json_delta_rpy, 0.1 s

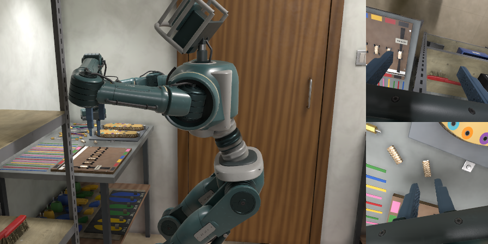R 566 -334 56, -1 0 -100, -84 -54 1, 27. L 401 81 231, 0 0 -100, 0 100 0, 110. Base. Camera -73 1378 582, 12 -96 -26, -99 -12 0

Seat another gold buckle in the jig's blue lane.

{"right": {"position": {"x": 1.4, "y": -3.8, "z": -1.4}, "rotation": {"roll": -0.1, "pitch": 0.1, "yaw": -0.7}}}
